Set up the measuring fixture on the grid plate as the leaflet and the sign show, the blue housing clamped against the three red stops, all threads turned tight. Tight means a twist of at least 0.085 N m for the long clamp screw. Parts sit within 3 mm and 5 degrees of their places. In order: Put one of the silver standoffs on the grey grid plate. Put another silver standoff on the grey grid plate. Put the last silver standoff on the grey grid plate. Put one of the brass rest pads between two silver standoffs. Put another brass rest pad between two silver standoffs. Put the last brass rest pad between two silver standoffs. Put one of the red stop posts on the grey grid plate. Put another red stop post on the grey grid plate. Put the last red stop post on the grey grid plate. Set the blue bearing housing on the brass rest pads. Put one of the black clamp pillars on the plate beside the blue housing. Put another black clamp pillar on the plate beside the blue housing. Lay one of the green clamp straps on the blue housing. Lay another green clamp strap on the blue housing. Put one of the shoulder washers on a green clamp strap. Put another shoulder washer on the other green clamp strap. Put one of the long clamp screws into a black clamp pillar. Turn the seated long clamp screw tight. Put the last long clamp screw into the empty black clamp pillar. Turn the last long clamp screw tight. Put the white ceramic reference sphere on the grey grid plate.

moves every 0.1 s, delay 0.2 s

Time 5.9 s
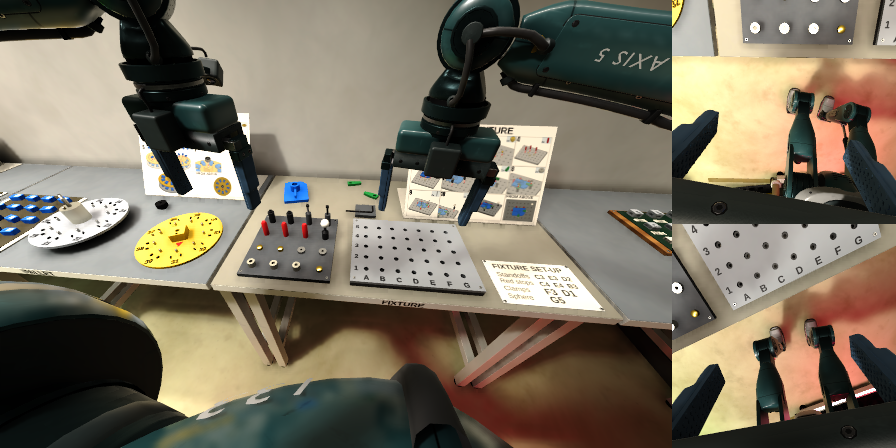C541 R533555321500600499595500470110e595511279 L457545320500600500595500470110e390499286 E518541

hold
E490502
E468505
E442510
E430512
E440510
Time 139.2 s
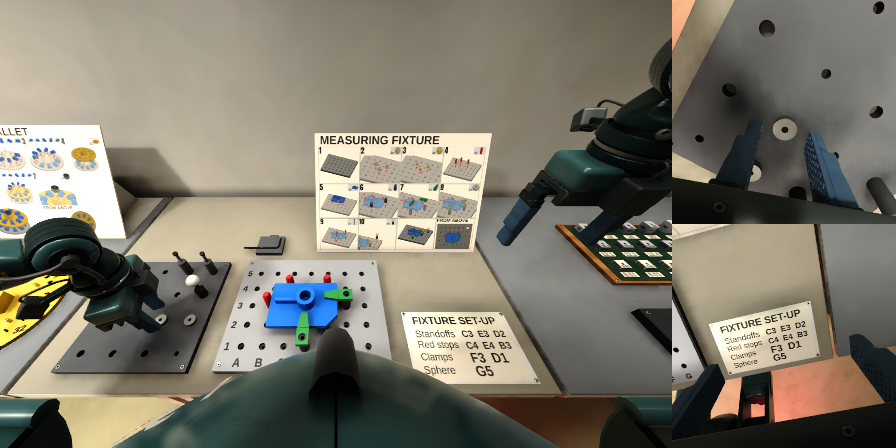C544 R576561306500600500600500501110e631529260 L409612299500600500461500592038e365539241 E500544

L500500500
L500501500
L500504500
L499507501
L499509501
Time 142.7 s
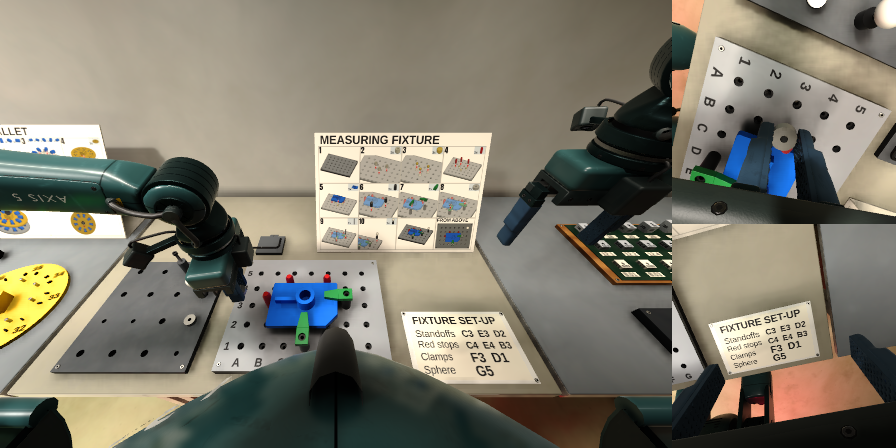C544 R576561306500600500600500501110e631529260 L459592304499600500484500599019e388521288 E500544

L553503505500506499500e553496529
L554504505500506499500
L551506505500505499500
L547510504500503499500
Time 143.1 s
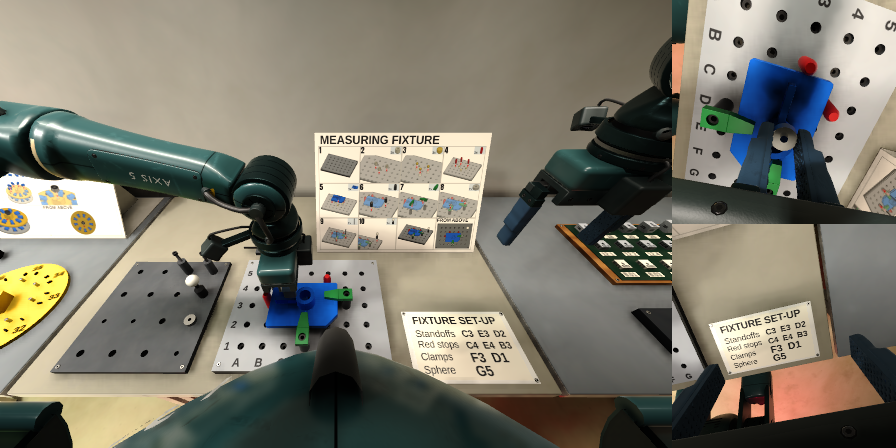C544 R576561306500600500600500501110e631529260 L482592306499600501494499600019e410519303 E500544

L538513504
L525516503501501500500
L512513502
L504507501
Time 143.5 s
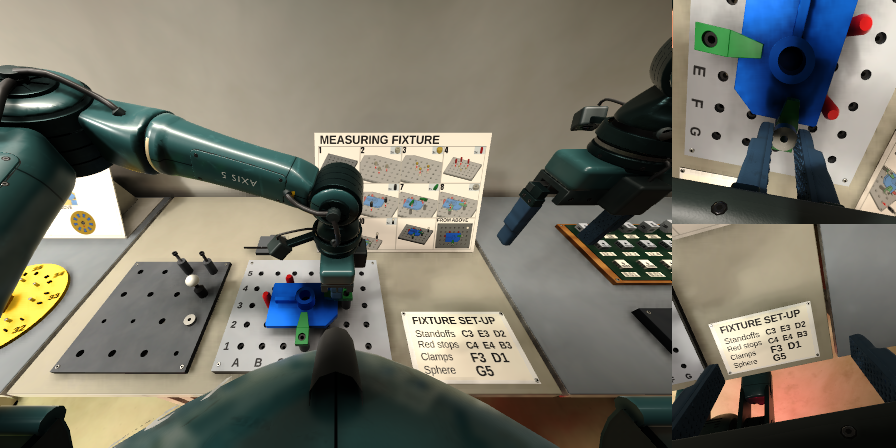C544 R576561306500600500600500501110e630529260 L501596308499600500499500600019e429521310 E500544

hold
hold
hold
L500500501
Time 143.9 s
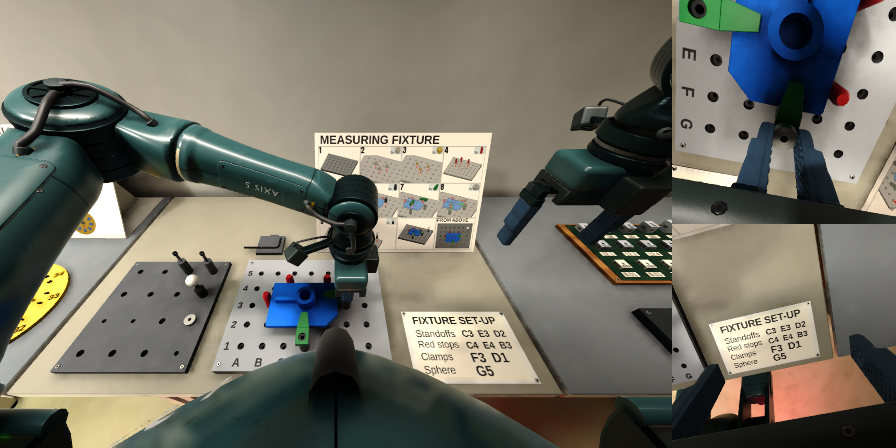C544 R576561306500600500600500501110e631529260 L505600308499600501499499600019e433523311 E500544

L500501501
L500503501
L500504501
L500503500
L500503500
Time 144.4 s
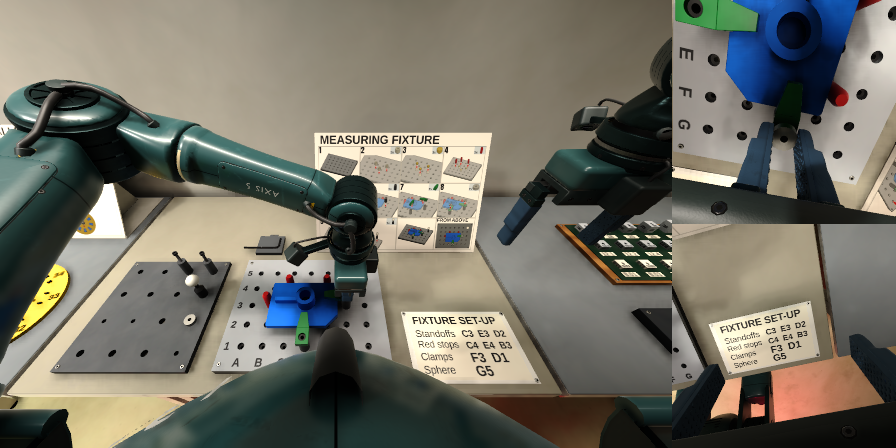C544 R576561306500600500600500501110e631529260 L505600309499600501499499600019e433524311 E500544

hold
hold
L499501500500500500515
hold
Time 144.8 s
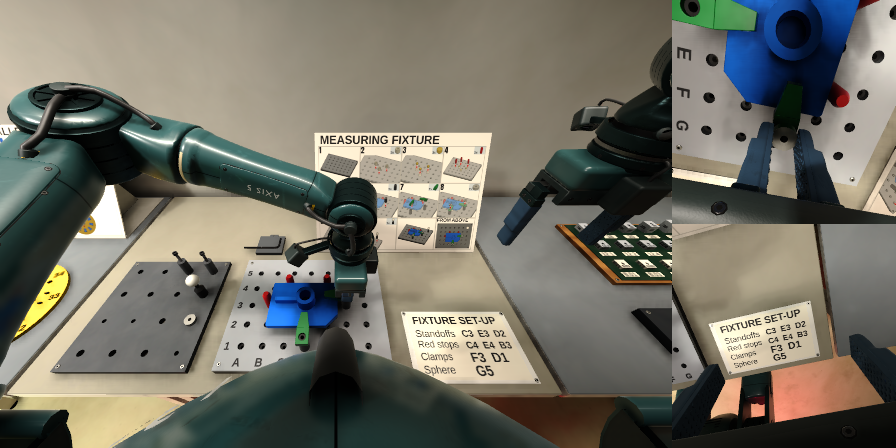C544 R576561306500600500600500501110e631529260 L505601309499600501500499600019e434524311 E500544

hold
hold
hold
hold
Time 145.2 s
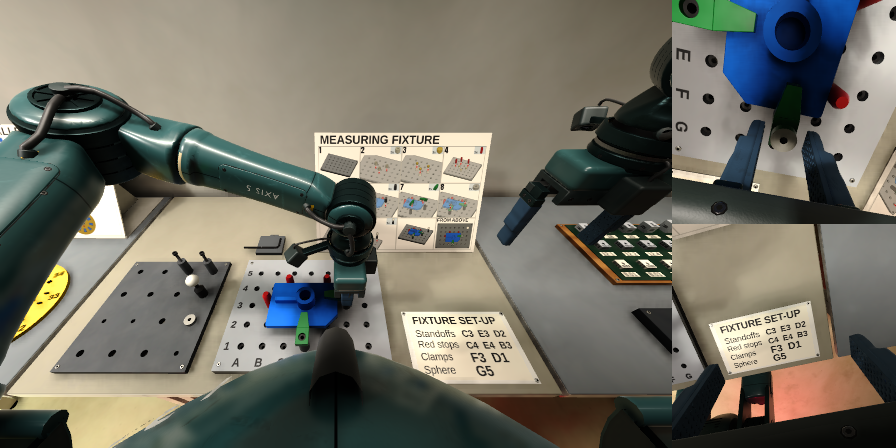C544 R576561306500600500600500501110e631529260 L505601309499600501500499600034e433524311 E500544

L498496499
L494488499500501500500
L481483498500504500500
L463485497500506500500
L449490495499508500500e449492484
L444495494499509500500e444495479
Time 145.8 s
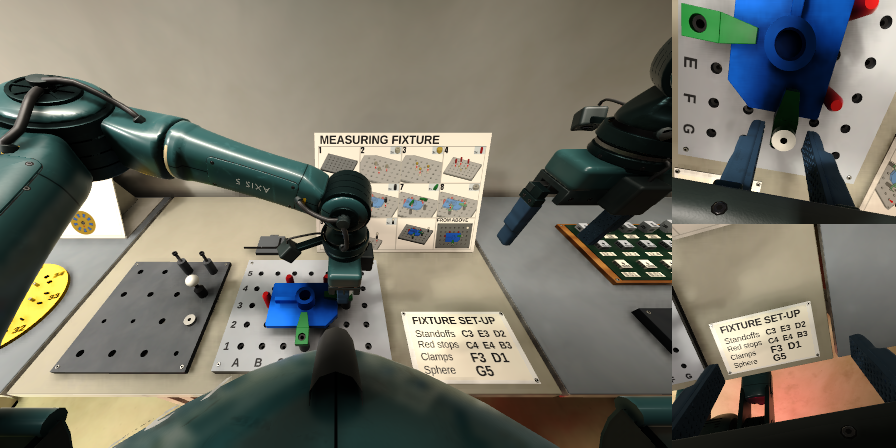C544 R576561306500600500600500501110e630529260 L501597308499600502502499600034e429522310 E500544

L443497494500509500503e444500474
L443499494500509500500e443502468
L443500494500509500500
L443500494499508501500
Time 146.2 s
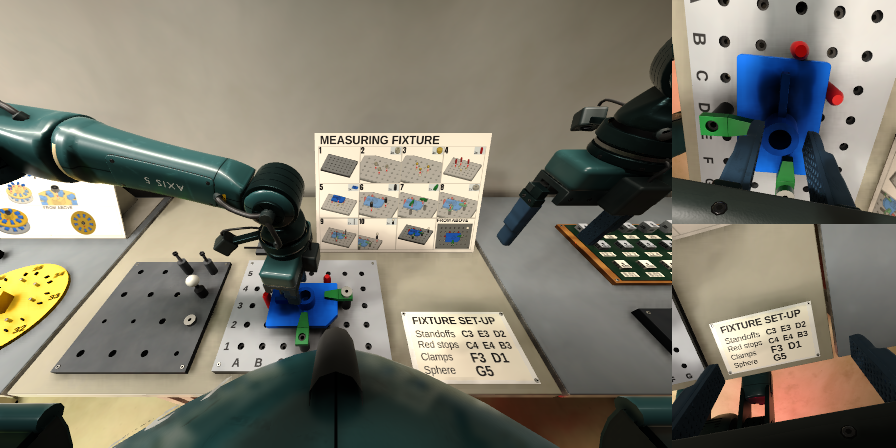C544 R576561306500600500600500501110e631529260 L479594306500600501514499599037e406520302 E500544

L443501495500508501500
L443504495500509501500
L444508494500509501500
L446513495500508501500
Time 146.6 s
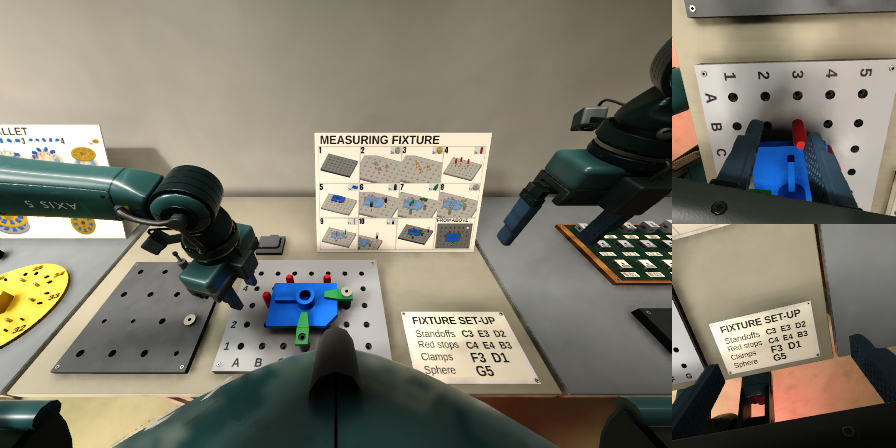C544 R576561306500600500600500501110e631529260 L455594303500600501526499596037e383524284 E500544

L452520496500506501500
L461528497
L473531498
L485529499
